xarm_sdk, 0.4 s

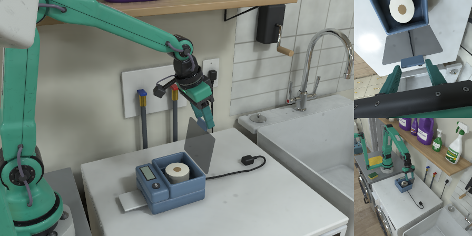R 465 19 1071, 35 1 -94, 0 100 1, 54. Camera 56 -704 1498, 37 81 -46, 91 -41 -1
arm.set_servo_cartesian([464.6, 19.4, 1070.9, 179.1, 20.3, 179.8])
arm.set_gripper_position(417)

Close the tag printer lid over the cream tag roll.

arm.set_servo_cartesian([452.2, 19.9, 1072.5, 179.1, 20.4, 180.3])
arm.set_gripper_position(354)
